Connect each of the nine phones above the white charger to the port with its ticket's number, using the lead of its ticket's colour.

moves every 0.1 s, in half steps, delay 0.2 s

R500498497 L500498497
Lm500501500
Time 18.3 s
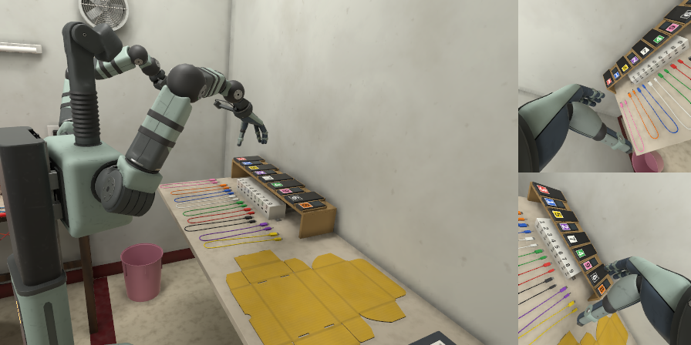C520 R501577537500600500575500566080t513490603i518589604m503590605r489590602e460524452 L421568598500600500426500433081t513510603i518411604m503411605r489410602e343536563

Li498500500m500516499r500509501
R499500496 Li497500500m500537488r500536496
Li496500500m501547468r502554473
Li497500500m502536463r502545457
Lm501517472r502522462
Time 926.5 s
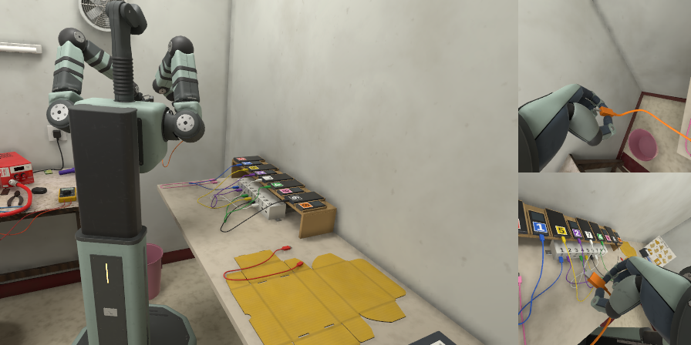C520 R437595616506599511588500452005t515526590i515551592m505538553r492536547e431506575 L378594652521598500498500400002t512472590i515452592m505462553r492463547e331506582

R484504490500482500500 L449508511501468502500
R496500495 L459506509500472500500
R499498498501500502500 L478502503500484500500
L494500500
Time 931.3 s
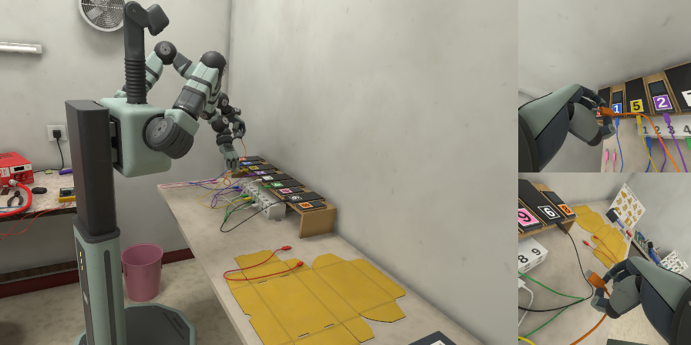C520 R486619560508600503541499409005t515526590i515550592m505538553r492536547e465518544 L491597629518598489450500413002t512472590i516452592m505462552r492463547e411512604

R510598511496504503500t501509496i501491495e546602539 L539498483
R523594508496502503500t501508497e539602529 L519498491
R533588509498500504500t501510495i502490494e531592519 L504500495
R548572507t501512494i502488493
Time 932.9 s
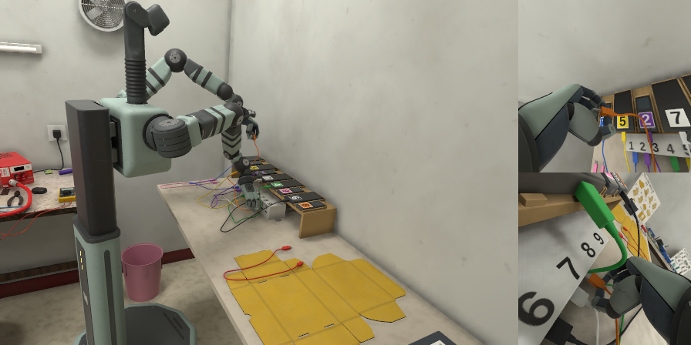C520 R508660567504600499538498408005t514526590i515550592m505538552r492536547e480559558 L504597624518598490450500414002t512472590i516452592m505462552r492463547e421517598

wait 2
R484496492
R468490489
R459480503
R462474520500502500500
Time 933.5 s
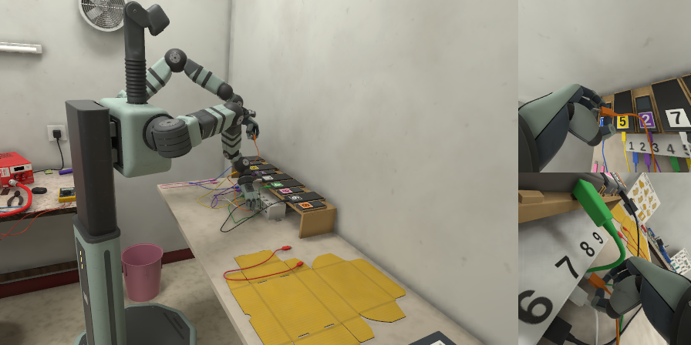C520 R506660567504600499539498408005t514526590i515550592m505538552r492536547e481558557 L504597624518598490450500413002t512472590i516452592m505462552r492463547e421517598

R498482514
R537498497
R542510480
R527514471
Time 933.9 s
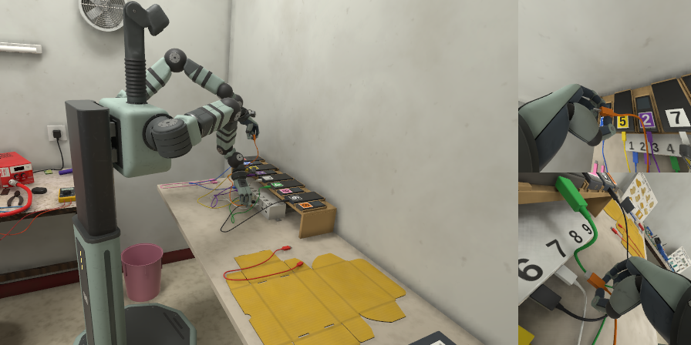C520 R501656569504600499538498407005t514526590i515550592m505538552r492536547e478555558 L504597624518598490450500413002t512472590i516452592m505462552r492463547e421517598

R505512485
R491510505
hold
hold
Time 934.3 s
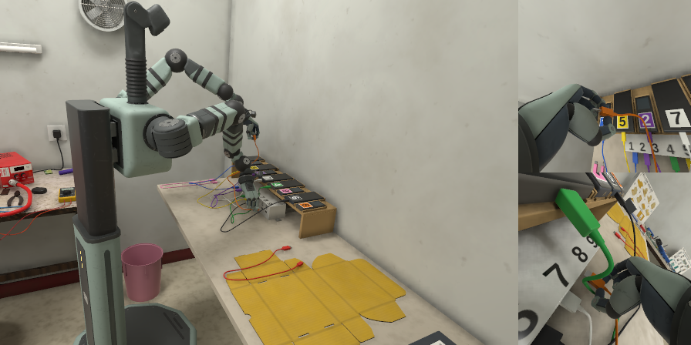C520 R508659565504600499538498407005t514526590i515550592m505538552r492536547e482557556 L505597624518598490450500414002t512472590i516452592m505462552r492463547e421517598

R498500499
hold
hold
hold
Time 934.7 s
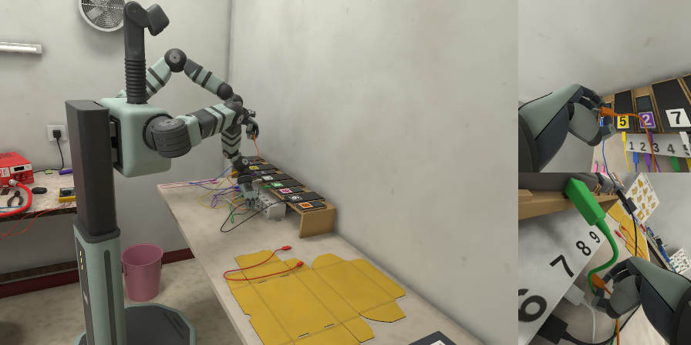C520 R506659567504600499538498407005t514526590i515550592m505538552r492536547e481558557 L504597624518598490450500413002t512472590i516452592m505462552r492463547e421517598

hold
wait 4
R500498500500500496500
R504500502498500490500
R504502502496500489500
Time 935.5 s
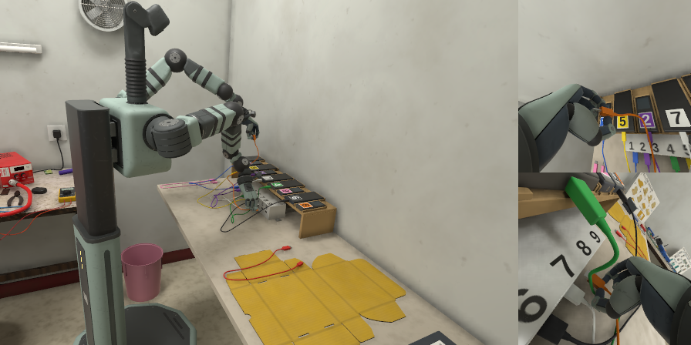C520 R507660567504600499538498407005t514526590i515550592m505538552r492536547e481558557 L504597624518598490450500413002t512472590i516452592m505462552r492463547e421517598

R504500502498500490500
R506500501
R508500502
R504498502501500498500
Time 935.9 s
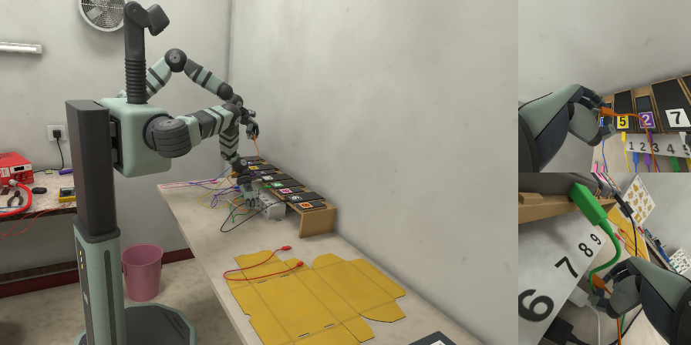C520 R508660567510599498537494407005t514526590i515550592m505538552r492536547e478560559 L504597624518598490450500413002t512472590i516452592m505462552r492463547e421517598

R500498500
hold
hold
hold
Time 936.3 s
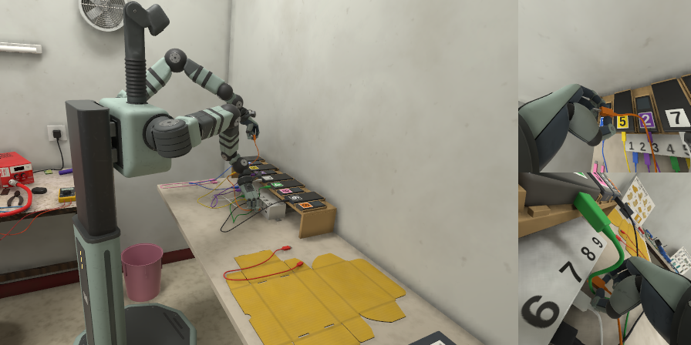C520 R509660568512599498537494407005t514526590i515550592m505538552r492536547e478561559 L504597624518598490450500414002t512472590i516452592m505462552r492463547e421517598

R500500500
R502500501
R502498501
hold
R502500501
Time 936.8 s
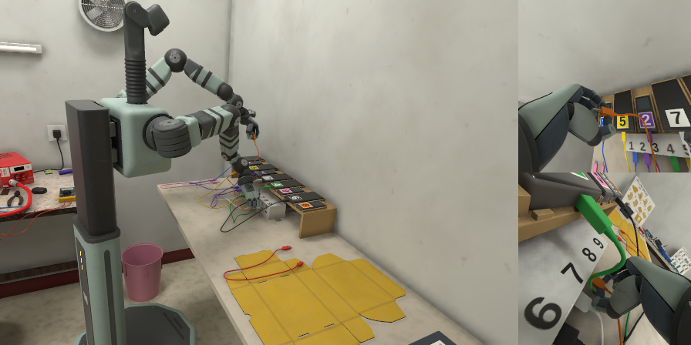C520 R510660568512599498537494407005t514526590i515550592m505538552r492536547e478561559 L504597624518598490450500414002t512472590i516452592m505462552r492463547e421517598

hold
Rt502510496i502489495
R502498501t502512495i502488493
Rt503514494i503486492
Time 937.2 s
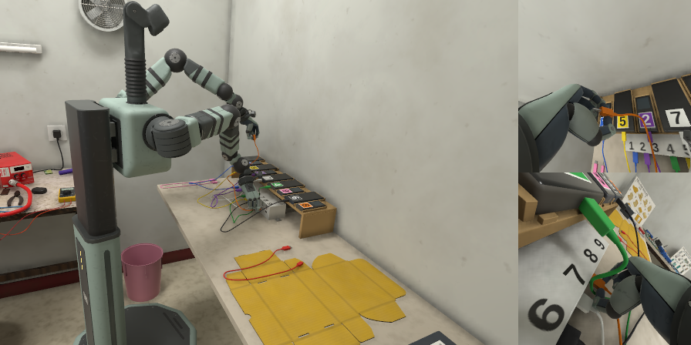C520 R510660568512599498537494407005t513527590i515550592m505538552r492536547e478561559 L504597624518598490450500413002t512472590i516452592m505462552r492463547e421517598

Rt503515492i504484490
Rt503517491i504483489
Rt503519489i504481487
hold
R501500498496500498500
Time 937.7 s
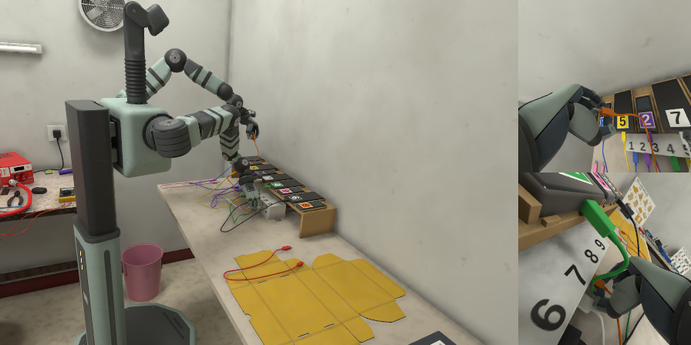C520 R510660568512599498537494407004t513527590i515551593m505538552r492536547e478561559 L504597624518598490450500413002t512472590i516452592m505462552r492463547e421517598

R503500499495500497500
hold
R504500500504502502500
R504500500505500503500
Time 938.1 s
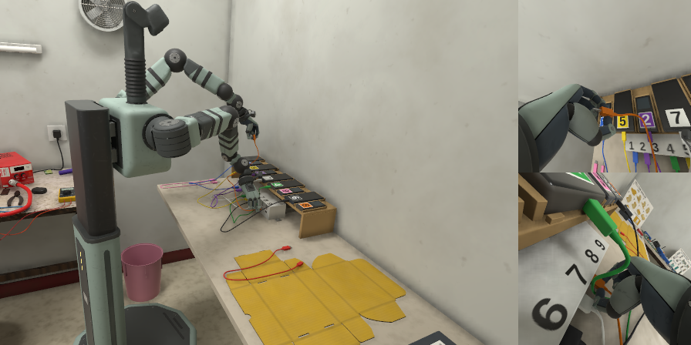C520 R510660568513599496537491408004t513527590i515551593m505538552r492536547e477563560 L504597624518598490450500413002t512472590i516452592m505462552r492463547e421517599

R505498503502500501500
R504498502499500497500
R504498502
hold
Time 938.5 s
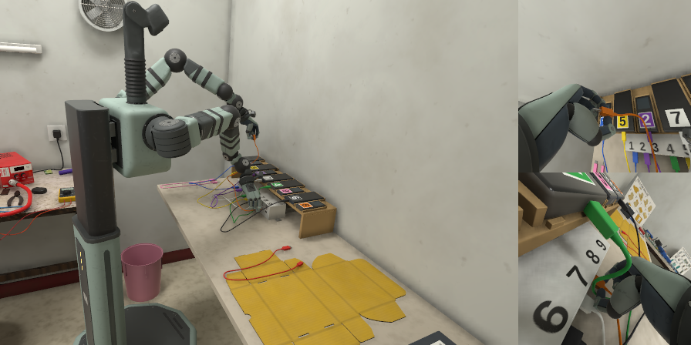C520 R511660569511599498537494407004t512527590i515551593m505538552r492536547e478562560 L504597623518598490450500414002t512472590i516452592m505462552r492463547e421517599

R502498501498502499500
hold
R502500501500500500500
hold
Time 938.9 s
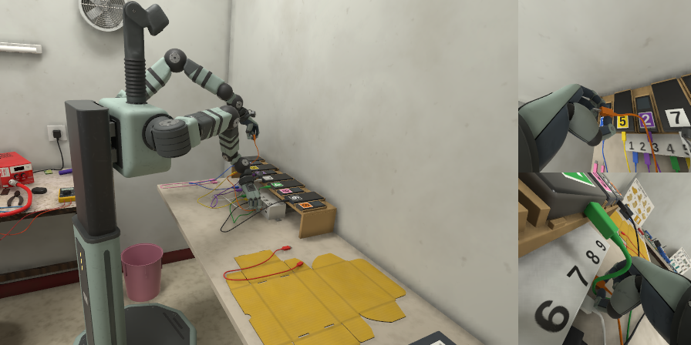C520 R511660569512599497537492407004t512528590i515551593m505538552r492536547e477562560 L504597624518598490450500414002t512472590i516452592m505462552r492463547e421517599

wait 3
R503498499
hold
R501500498
Rt505518490m500500501
Rt504513493i502486490m500499503r500499502
Rt503503498i500496496m500498506r500499504
Rt502496500i498504498m500499506r500497506
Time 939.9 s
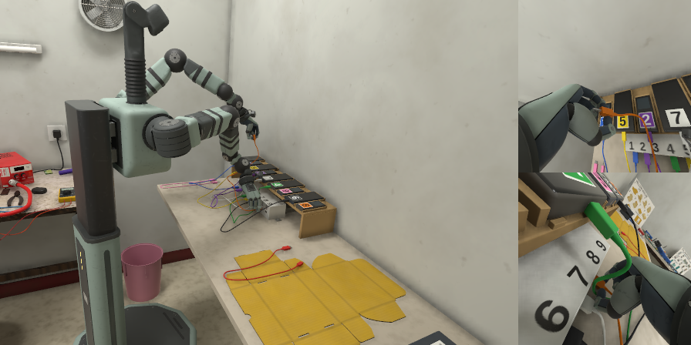C520 R511660569512599497538493408004t512528590i515551593m505538552r492536547e477562560 L504597624518598490450500413002t512472590i516452592m505462552r492463547e421517599

Rt502495501i497506499m500500505r500498507
Rt502494501m500501505r500499505
Rt503494501i499503500
R500500500t504494501i500501500
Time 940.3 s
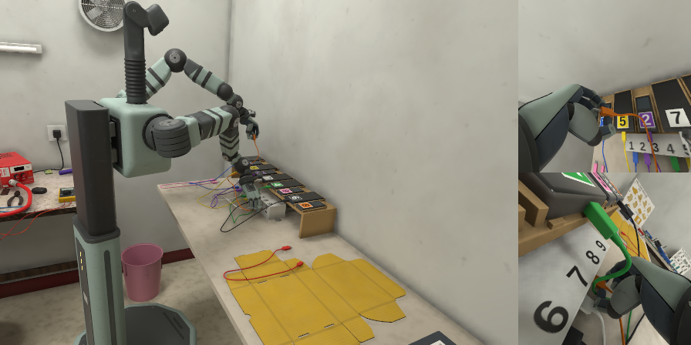C520 R511660568512599497537493408006t512527589i515554591m505536559r492533553e477562560 L504597624518598490450500414002t512472590i516452592m505462552r492463547e421517599

Rt504494502m500500501
Rt505494502i500499500
R499502502501500498500t505494502
R497502501504498491500t505494502
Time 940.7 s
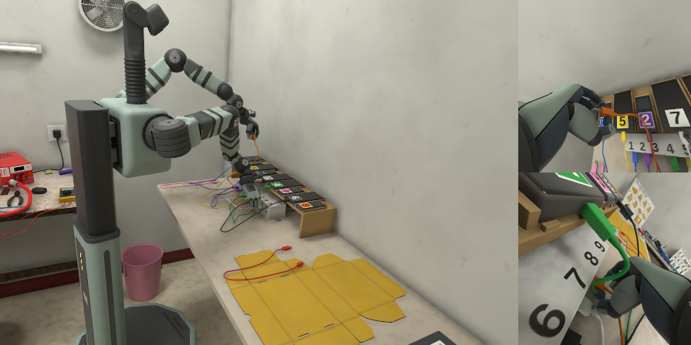C520 R511660568512599497537493408010t512524589i514557592m505537562r492534555e478562560 L504597623518598490450500414002t512472590i516452592m505462552r492463547e421517599

R495502502510496483500t505493502
R493502501515494478500t505494502e509500495
R491502500516494479500
R492504498515494478500
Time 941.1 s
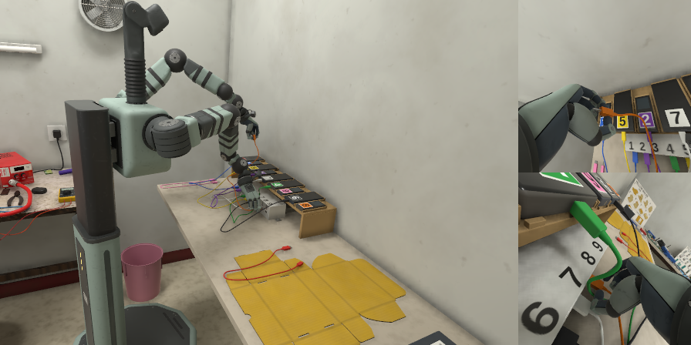C520 R511659568519598502539494408011t514523590i514556592m505537562r492534555e478560559 L504597623518598490450500414002t512472590i516452592m505462552r492463547e421517599

R492502498515494478500
R490500498515494478500t500498500
R493500497512494479500
R494504495508496488500t497503499
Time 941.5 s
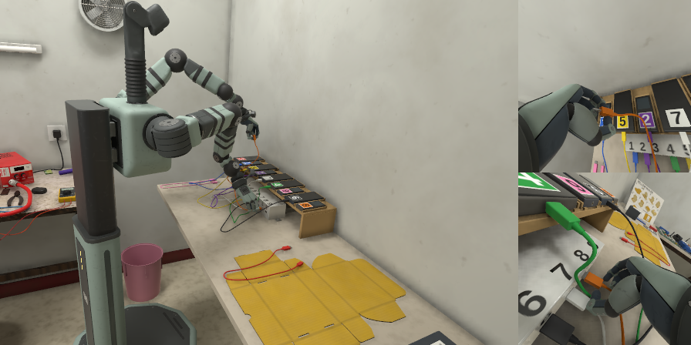C520 R510660568534593515543499410015t518519592i514556592m505537562r492534555e479559559 L504597624518598490450500413002t512472590i516452592m505462552r492463547e421517599

R495504496t497504499
R497502496
Rt498503500
hold
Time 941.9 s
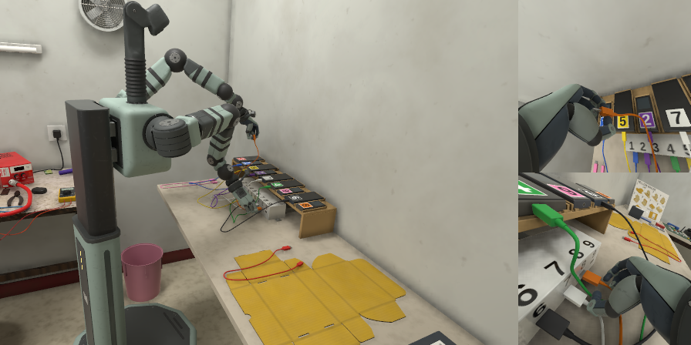C520 R509660568542588522545500411014t516520591i514556592m505537562r492534555e477561560 L504597624518598490450500413002t512472590i516452592m505462552r492463547e421517599

hold
R498498495t499503499i500497500
Rt500504499i501495500
R500496496t500504500
R500496496i500495500
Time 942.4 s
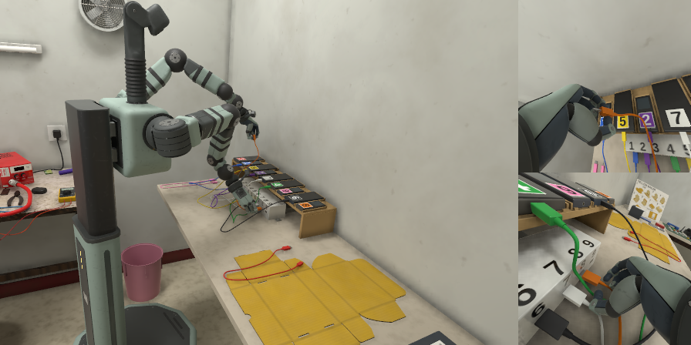C520 R509660568541588521545500411011t514523591i514556592m505537562r492534555e478561560 L504597624518598490450500413002t512472590i516452592m505462552r492463547e421517599

Rt500502500i500496500
Rt500502500
Rt500502500
R499500502t500502500
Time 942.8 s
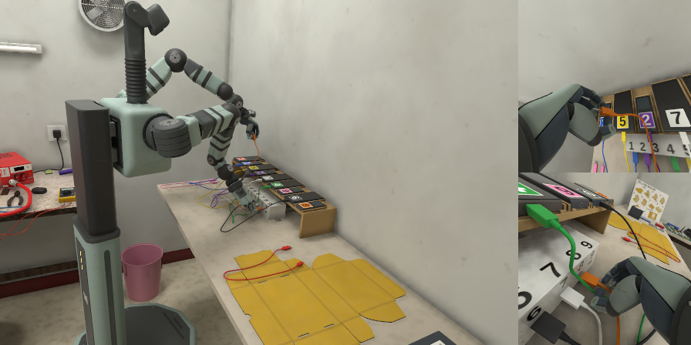C520 R509660567541588521545500411004t515527591i515550592m505537562r492534555e478560559 L504597624518598490450500414002t512472590i516452592m505462552r492463547e421517599

R503500504500504500500t500501499i500498499
R505500504500508500500t501506496i502492496m500500498r500500498
R506498505500510500500t500502500i500499500m500499500r500501500
R506498505501508498500t500503499i500498499m500500499r500500499
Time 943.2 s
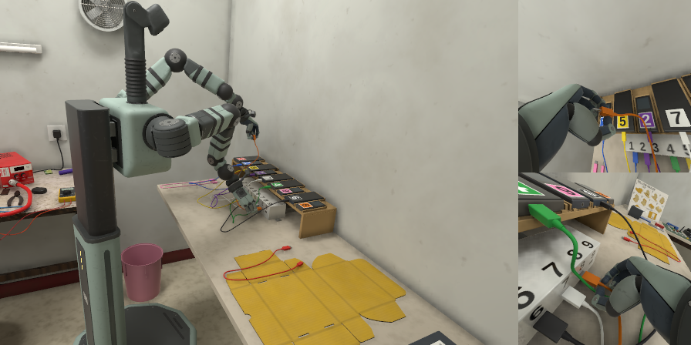C520 R509660568542588521544500410001t515529590i515549592m505537562r492534555e478561559 L504597624518598490450500413002t512472590i516452592m505462552r492463547e421517599

R509498504501508498500t501505498i501496498m500500497r500500498
R513498506501510498500t501506497i501494497m500500497
R514498507501510498500t501504499i501495498m500500497r500500498
R514498507500508500500t501503499i500496499m500500497r500500498
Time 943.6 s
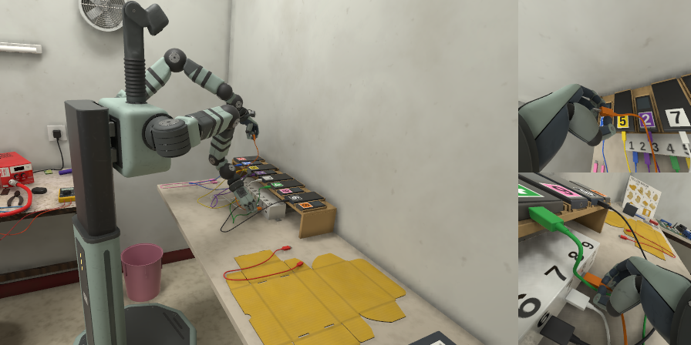C520 R510660568543588518539500408000t514531589i516546590m505536561r492534555e478562560 L504597623518598490450500413002t512472590i516452592m505462552r492463547e421517599

R513498506500508500500t501502500i500498500r500500498
R515496505501508498500t501501500m500500497r500500498
Rt501500501i500499501m500501498r500501498
Rm500501500r500501499
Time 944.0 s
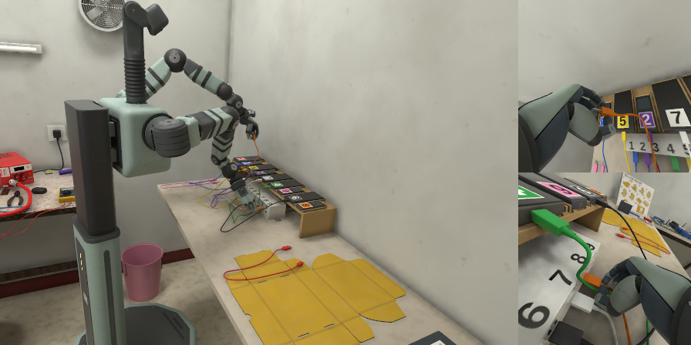C520 R511660569544589515531500405000t513532589i516546590m505537557r492534551e477563560 L504597624518598490450500413002t512472590i516452592m505462552r492463547e421517599

R511498501501494498500t502499501i500499501m500500502r500501501
R505498498501486498500m500499503r500500502
R500498496501482498500
R494498495500484500500m500500502r500499502
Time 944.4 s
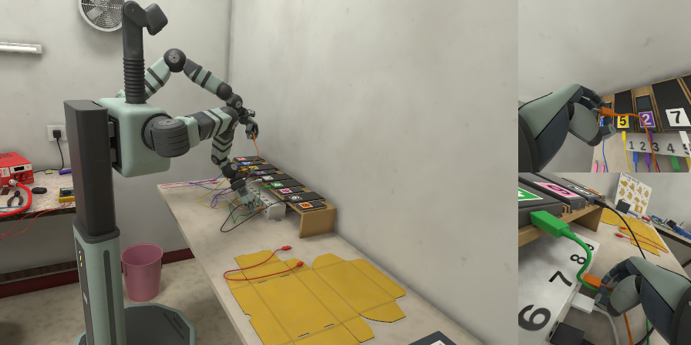C520 R511660569544589515531500405000t513532589i516546591m505537556r492535550e477564560 L504597624518598490450500413002t512472590i516452592m505462552r492463547e421517599

Rt501500500m500500502
R495498496500496500500
Rm500500502r500500501
Rr500500501
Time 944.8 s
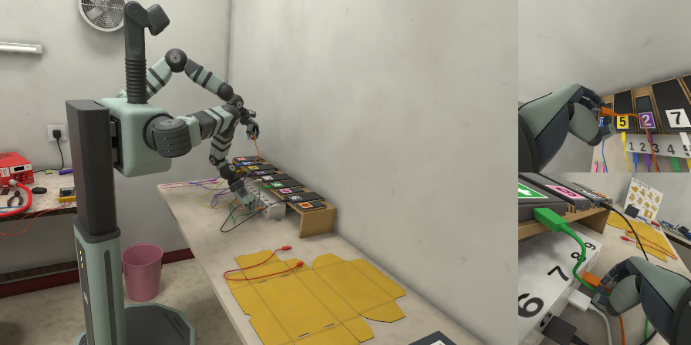C520 R510660569543589519541500409000t515531590i516546592m505536559r492534552e478562560 L505597624518598489450500414002t512472590i516452592m505462552r492463547e421517599

hold
Rt500499500i500502500r500500501
Rt499495501i499507500m500500501r500500502
Rt500493500i499510500m500500502
Rt500494500
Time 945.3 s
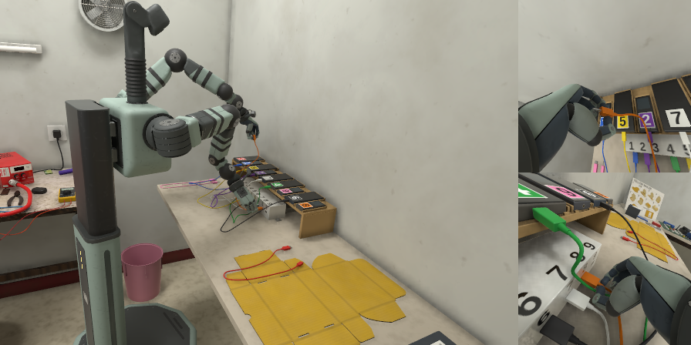C520 R510660568543588519542500409000t515530590i516546592m505536560r492534554e478561560 L504597624518598490450500414002t512472590i516452592m505462552r492463547e421517599

Rt500496500
Rt500497500
Rt500497501
R497498501t500497501 L496498500500498500500
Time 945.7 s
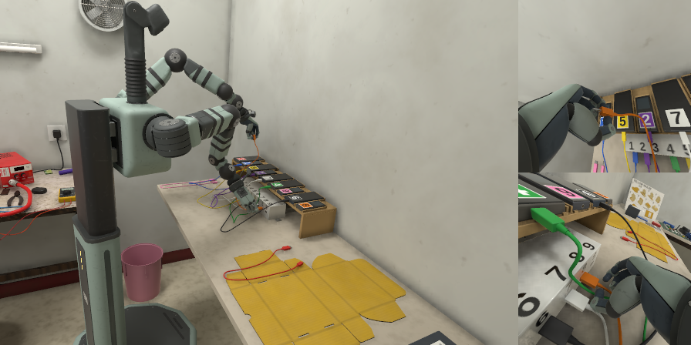C520 R510660568543588519542500409008t515525590i515556592m505536562r492534555e478561560 L504597624518598490450500414002t512472590i516452592m505462552r492463547e421517599

R491486496t500497501 L482496496500490500500
R485470491t500497501 L467492491500482500500
R486446482t500499500 L451488486502474501500
R490424478t500501500 L441486484502468501500
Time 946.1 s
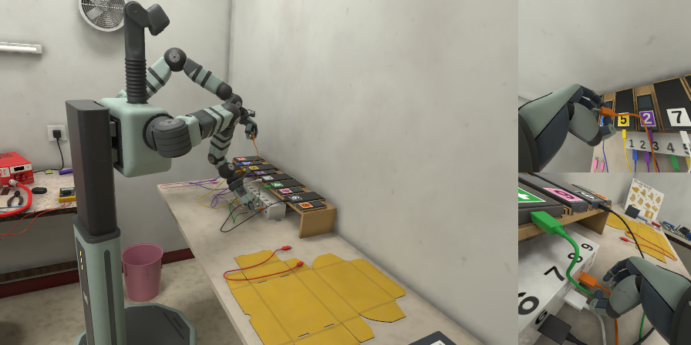C520 R509659568542588520542500409011t514522591i515556592m505536562r492534555e478560559 L503597624518598490453500412002t512472590i516452592m505462552r492463547e421516598

R499408473501496498500 L437488484500466500500
R508402473501492498500 L437490484500466500500
R528404478500486500500e495406454 L438492486500466500500
R549412481501482498500e499414446 L437496488500466500500
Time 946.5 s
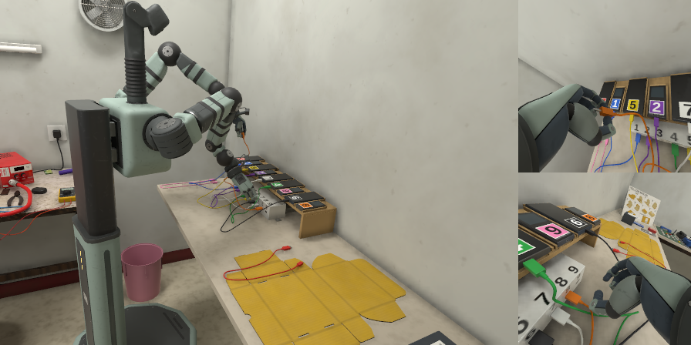C520 R508641563543588521544500410011t514522591i515556592m505536562r492534555e479545555 L490595620520598495477500403002t512472590i516452592m505462552r492463547e416511593

R566428487501482498500e514436442 L435500492500466500500
R579442493501482498500 L436506495502466501500
R581454496501484498500 L440512496501466503500
R572462496501486498500 L439516498499464502500
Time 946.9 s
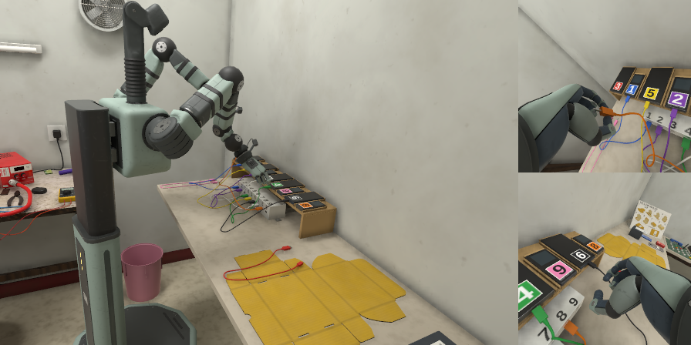C520 R520623560541587527555500417011t514522591i515556592m505536562r492534555e480527543 L476594618522598501503500400002t512472590i516452592m505462552r492463547e413508590

R557470500501488498500 L438520500500464500500
R540478499501490498500 L439522503500466500500
R521486499 L440524505500466500500
R504494500 L442528506500466500500
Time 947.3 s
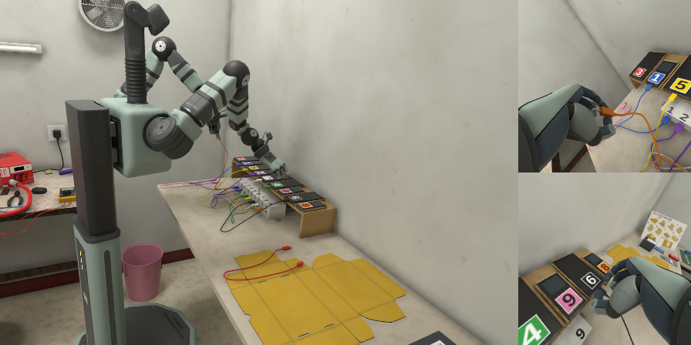C520 R535616560538587531563500423011t514523591i515556592m505536562r492534555e484522533 L463598618520598507529500404002t512472590i516452592m505462552r492463547e412507589

L444528507500466500500
L446528508500466500500
L451524506500470500500
L459518503500478500500
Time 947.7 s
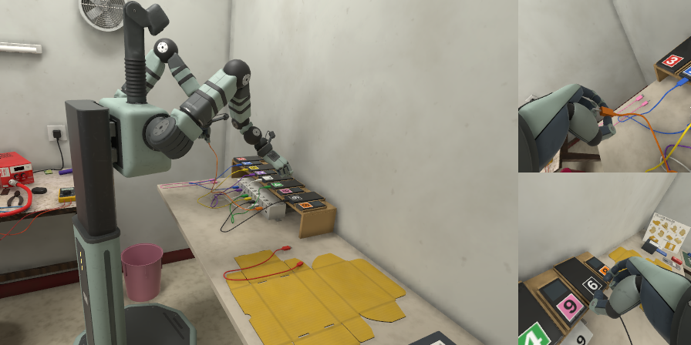C520 R537614560538587532564500424011t514523591i515556592m505536562r492534555e485521531 L451604620518598511553500415002t512472590i516452592m505462552r492463547e413509592

L475510502500488500500
hold
hold
hold
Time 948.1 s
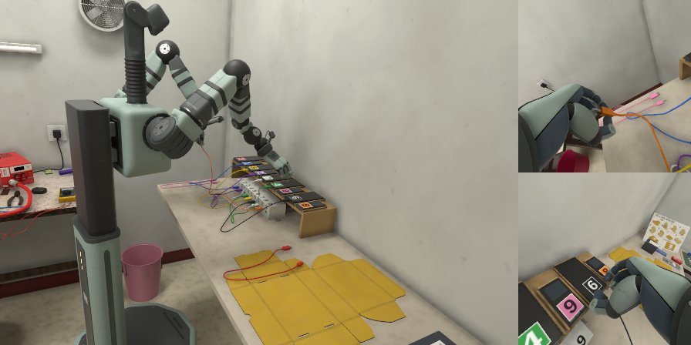C520 R537614560538587532564500424011t514523591i515556592m505536562r492534555e485521531 L444608621516598514564500423002t512472590i516452592m505462552r492463547e414510595

hold
hold
R497498501
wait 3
B500500498
B500499492
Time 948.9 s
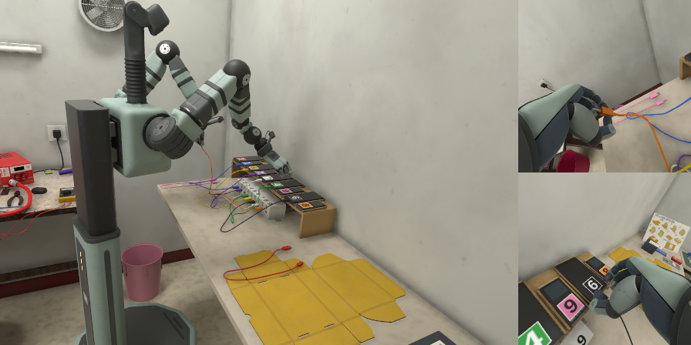C520 R537614560538587532564500423011t514523591i515556592m505536562r492534555e485521532 L444608621516598514564500423002t512472590i516452592m505462552r492463547e414510595

B500499483
B500498474
B500497466
B500496458
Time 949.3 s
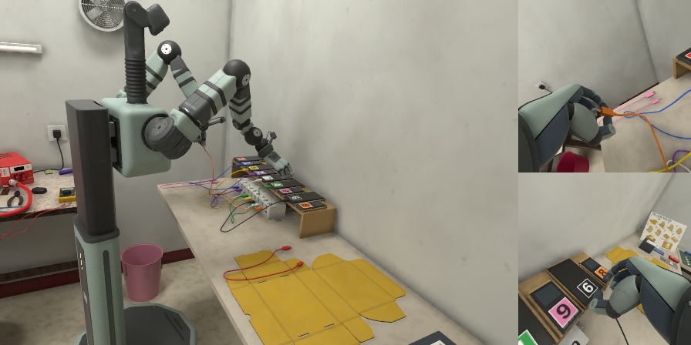C520 R538614555540587530562499421011t514523591i515556592m505536562r492534555e485521529 L448608619517598513561500421002t512472590i516452592m505462552r492463547e416510594

B500496451
B500495444
R496498499 B500495438
B500495432
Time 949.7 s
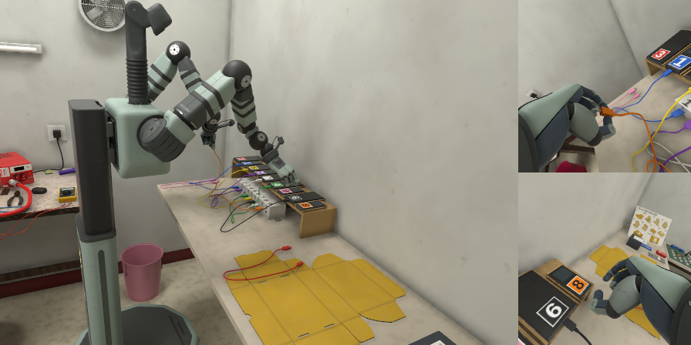C520 R542615534543587525550500414011t514523591i515556592m505536562r492534555e486521517 L461608609518598511550500413002t512472590i516452592m505462552r492463547e425510590

B500494428
B499493424
B499493422
B500494420
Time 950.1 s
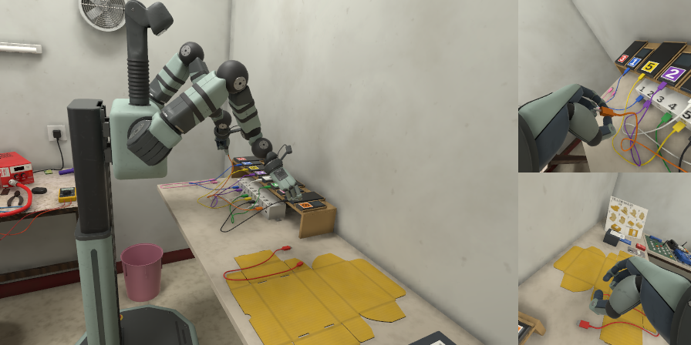C520 R542614500548587515531500405011t514523591i515556592m505536562r492534555e484521496 L479608591520598506531500405002t512472590i516452592m505462552r492463547e440510580

B500494419
B500493419
B500493421
B499494424
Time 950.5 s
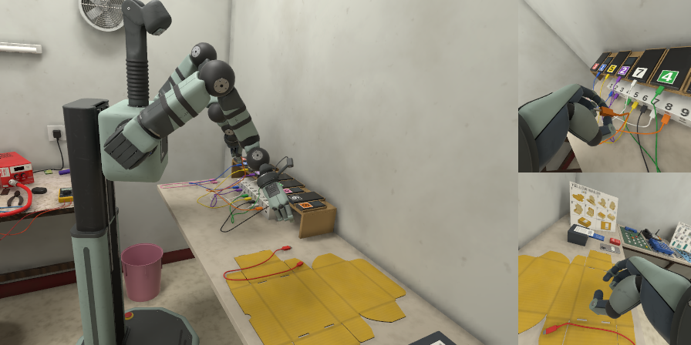C520 R533614462550587503507500400011t514523591i515556592m505536562r492534555e476521472 L494608566521598501506500400002t512472590i516452592m505462552r492463547e453510565

B499494426
B500494430
B500495435
B500495441
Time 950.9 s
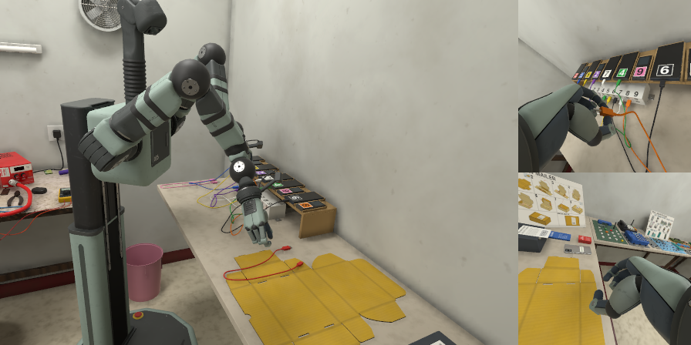C520 R516614429549587491483500401011t514523591i515556592m505536562r492534555e462521452 L502608539521598497483500401002t512472590i516452592m505462552r492463547e463510547

B500496448
B500496455
B500497462
B500498470
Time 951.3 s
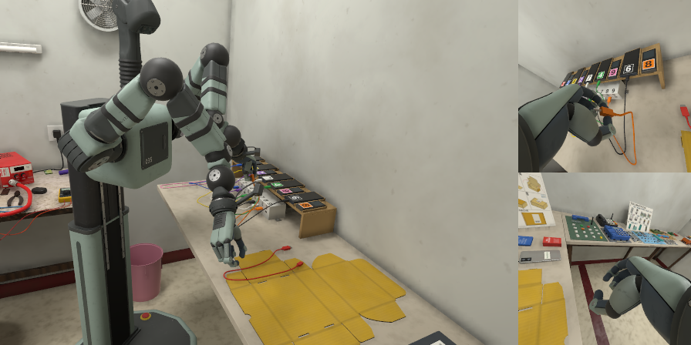C520 R499615407547587483466500406011t514523591i515556592m505536562r492534555e449521439 L505608518520598493466500406002t512472590i516452592m505462552r492463547e467510533

B500498479
B500499488
hold
hold
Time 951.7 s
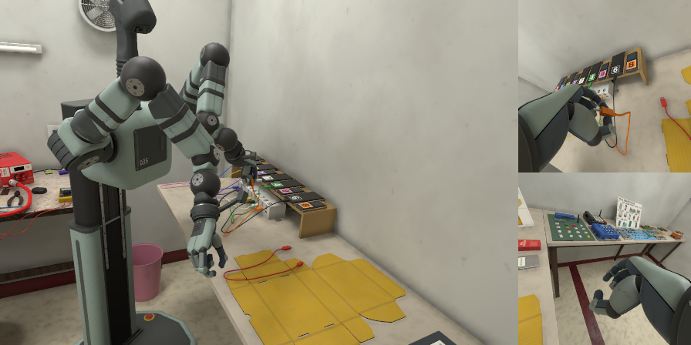C520 R489614398545587479459500409011t514523591i515556592m505536562r492534555e441521433 L504608508519598491458500409002t512472590i516452592m505462552r492463547e468510525

L495516507501492502500 B500500500
L491532508501484504500
L488548510501476507500
L486562511502470509500
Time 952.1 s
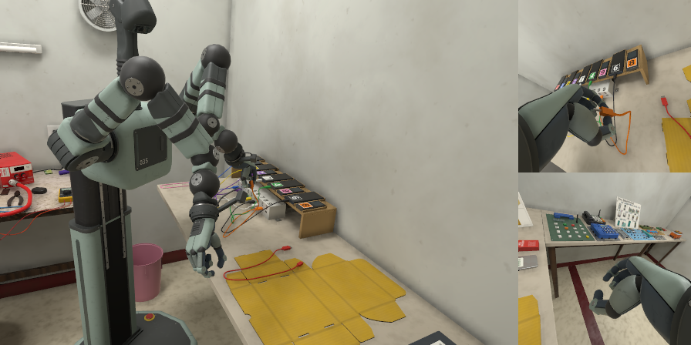C520 R489614398545587479458500409011t514523591i515556592m505536562r492534555e441521433 L504611509519598493462500408002t512472590i516452592m505462552r492463547e469511523

L484568516502466509500
L484568516502466509500
L486570514500466510500
L487570513500466510500
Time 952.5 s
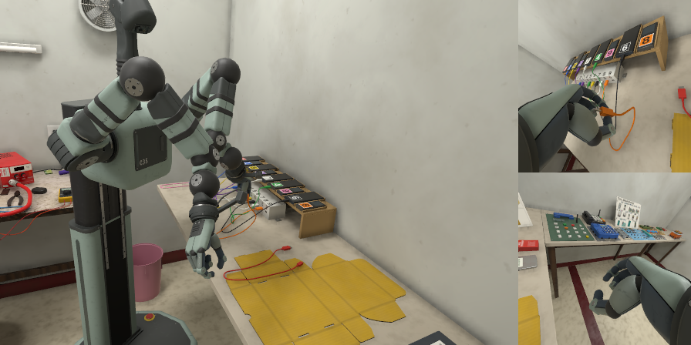C520 R489615398545587479458500409011t514523591i515556592m505536562r492534555e441521433 L501624511513599498484500401002t512472590i516452592m505462552r492463547e477520518

L490570513499466511500
L496570514499466511500
L503570510498466510500
L509570508496468508500
